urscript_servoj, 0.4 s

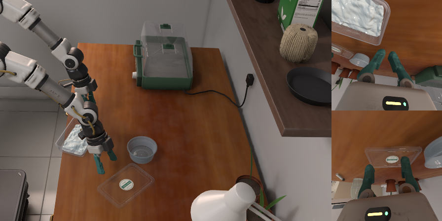R joints 0 51 -9 77 -13 33 36, 622 -277 71, 32 -26 -91, 51 86 -6, 60. L joints -23 39 -5 91 10 29 -4, 557 -2 98, 32 -15 -94, 28 96 -6, 8. Torso joints 571. Camera 642 -1236 1141, 12 75 -65, 99 -8 9
servoj([-0.0018, 0.8987, -0.1484, 1.3353, -0.2272, 0.5735, 0.6265]) # right
rq_move(43) # right
servoj([-0.3975, 0.6888, -0.0830, 1.5919, 0.1829, 0.5090, -0.0739]) # left
rq_move(228) # left
set_torso([0.571])

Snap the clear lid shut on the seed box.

servoj([-0.0134, 1.0980, -0.2068, 1.0358, -0.1537, 0.7017, 0.8387]) # right
servoj([-0.4876, 0.6935, -0.1810, 1.5813, 0.2311, 0.5276, 0.2020]) # left
rq_move(255) # left
